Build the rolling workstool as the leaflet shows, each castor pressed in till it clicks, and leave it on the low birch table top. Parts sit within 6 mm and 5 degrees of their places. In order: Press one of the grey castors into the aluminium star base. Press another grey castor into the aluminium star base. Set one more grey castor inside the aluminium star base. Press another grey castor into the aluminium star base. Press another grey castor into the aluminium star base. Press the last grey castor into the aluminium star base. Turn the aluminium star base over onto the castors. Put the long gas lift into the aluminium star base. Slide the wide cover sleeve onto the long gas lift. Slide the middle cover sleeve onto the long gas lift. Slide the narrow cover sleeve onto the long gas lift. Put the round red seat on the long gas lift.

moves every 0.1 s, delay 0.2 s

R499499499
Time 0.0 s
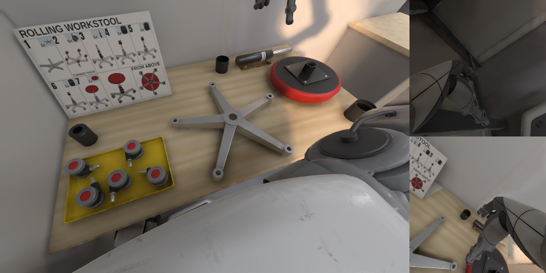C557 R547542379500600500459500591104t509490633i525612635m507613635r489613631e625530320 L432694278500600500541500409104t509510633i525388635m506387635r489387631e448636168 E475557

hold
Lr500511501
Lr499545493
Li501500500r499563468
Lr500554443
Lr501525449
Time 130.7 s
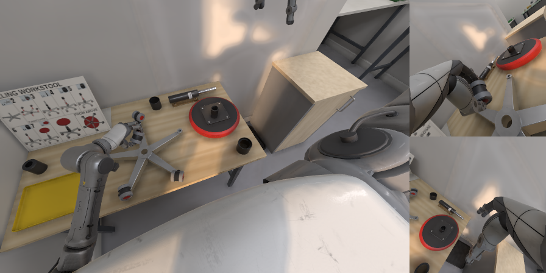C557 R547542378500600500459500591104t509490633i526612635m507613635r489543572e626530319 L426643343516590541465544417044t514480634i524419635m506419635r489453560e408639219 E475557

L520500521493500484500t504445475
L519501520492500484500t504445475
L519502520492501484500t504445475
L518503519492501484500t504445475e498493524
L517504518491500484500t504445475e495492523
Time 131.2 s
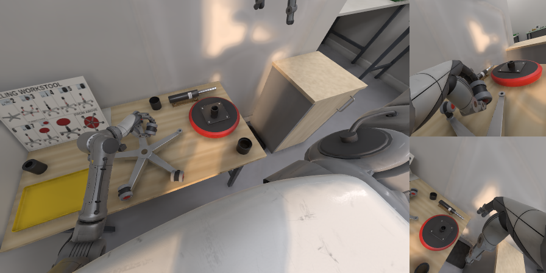C557 R547542378500600500459500591104t509490633i526612635m507613635r489543572e626530319 L438644354545585527477540411044t514480634i524419635m505419635r489453560e412638234 E475557

L516506517491500484500t503445475e495491523
L516506517491501485500t503445475e492489523
L515507516490501486500t503445475e494489524
L513508515489501486500t503445475e495488523
L512510513488501486500t503445475e494486523
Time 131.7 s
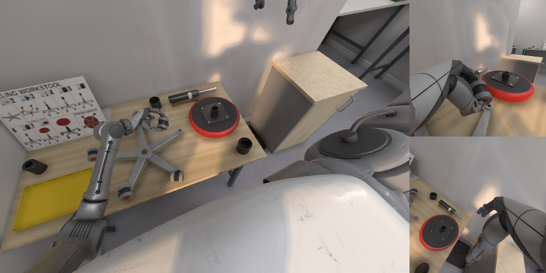C557 R547541378500600500459500591104t509490633i526612635m507613635r489543572e626530318 L449646364569572512486529405045t514480634i524419635m505419635r489453560e410634247 E475557

L510511512488501486500t503445475e497487523
L509511510488501486500t502445475e495486524
L508512509488502487500t502445475e497485524
L506517509489501489500t502445475i499530491
L506520507491501492500t502445475
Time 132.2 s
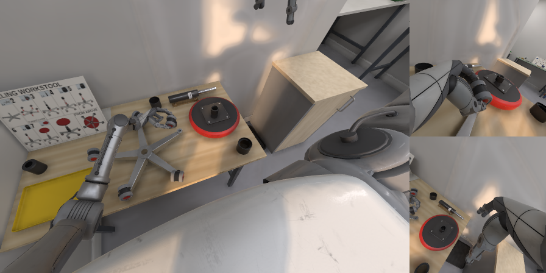C557 R547541378500600500459500591104t509490633i526612635m507613635r489543572e626530318 L457652370585552495488509401045t514480634i524419635m505419635r489453560e407627259 E475557

L503513503495501495500t502445475
L501504500498500498500t502445474
Lt502445474
Lt502445474
Lt502445474
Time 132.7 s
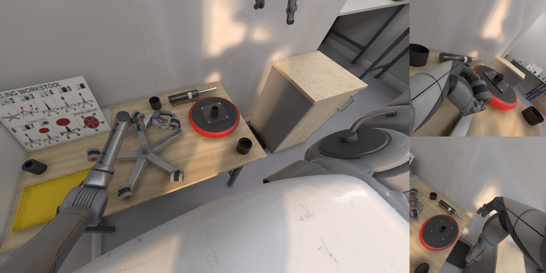C557 R547541378500600500459500591104t509490633i526612635m507613635r489543572e626530318 L459659373591540488487499401044t514480634i527419635m506419635r489453560e411623267 E475557

Lt502445475m500529489
Lt501445475
L499500499t501445474
L498501498t501445474
L499502498500500499500t502445474
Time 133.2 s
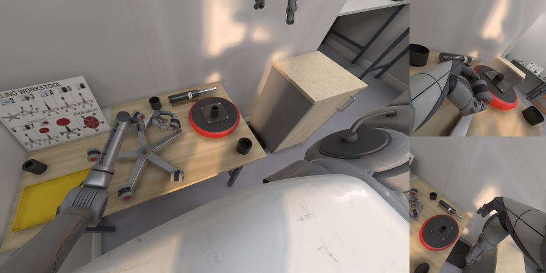C557 R547541378500600500459500591104t509490633i526612635m507613635r489543572e626530318 L459659373590541488487499401044t514480634i528420635m509419635r489453560e411623267 E475557

L500503499t502445474
L500503499t502445474
L500504499t502445474
L500505499t502445474
L500504499t502445474
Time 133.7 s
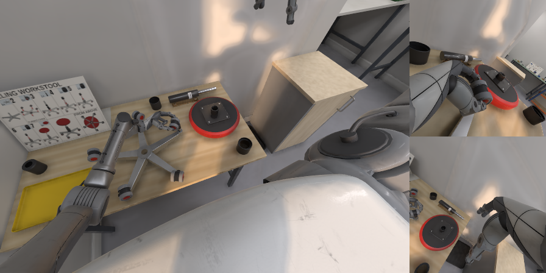C557 R547541378500600500459500591104t509490633i526612635m507613635r489543572e626530318 L459661373591540488487498401044t514480634i528420635m510419635r489453560e411623268 E475557

L500504498t502445474
Lt502445474
Lt503445474
L500499499t503445474
Lt503445474
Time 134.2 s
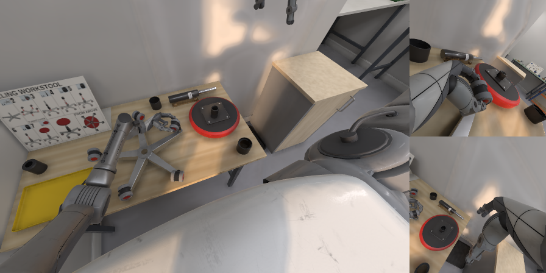C557 R547541378500600500459500591104t509490633i526612635m507613635r489543572e626530318 L459663373591540488487498401044t514480634i528420635m510419635r489453560e412623269 E475557

Lt503445474
L500499499t503445474
L500503499t503445474
L500508499t503445474
L500511499t503445474
L500512499t504445474
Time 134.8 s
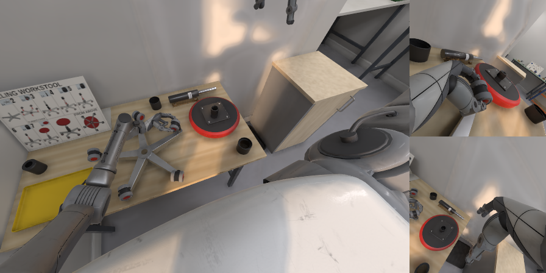C557 R547541378500600500459500591104t509490633i526612635m507613635r489543572e626530318 L459664373591540488487498401044t514480634i528420635m510419635r489453560e413623269 E475557

L500514499t504445474
L500517498t507444475m496529488
L500517498t507444475
L501515498t507445475
L501510497t507444475
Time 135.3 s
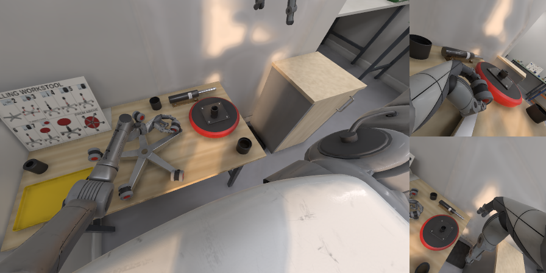C557 R547541378500600500459499591104t509490633i526612635m507613635r489543572e626530320 L458667375591539488487499401044t514480633i529420635m510419635r489453560e414621274 E475557

L501504497t507444475i494529491
L501497497t507444475
L502491497t507444475
L501491497t507445475
L501491497t507444475
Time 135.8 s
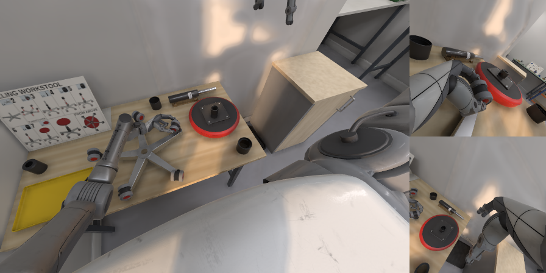C557 R547542379500600500459500591104t509490633i526612635m507613635r489543572e626530319 L458666373591540488487498401044t514480633i527420635m508419635r489453560e414622271 E475557

L500493498t507444475
Lt507444475
Lt507444475
Lt507444475
L500498499t504456485i497523494m499523492
